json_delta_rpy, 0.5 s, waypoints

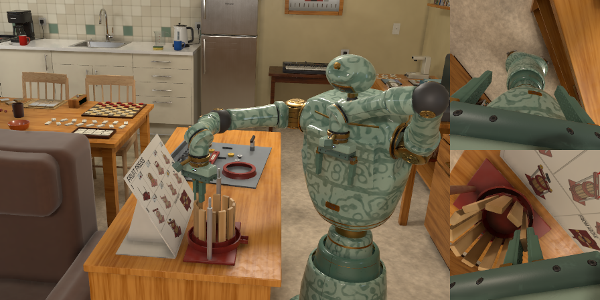R 609 -224 146, -1 0 -100, 16 -99 0, 9. L 288 73 226, 0 0 -100, 0 -100 0, 110. Base. Camera 1534 828 832, -66 -67 -35, -72 70 2

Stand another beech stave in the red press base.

{"right": {"position": {"x": 0.5, "y": 0.3, "z": -13.6}, "rotation": {"roll": 0.0, "pitch": 0.1, "yaw": 0.0}, "grip": 0.00}, "left": {"position": {"x": 0.0, "y": -0.1, "z": 0.0}}}
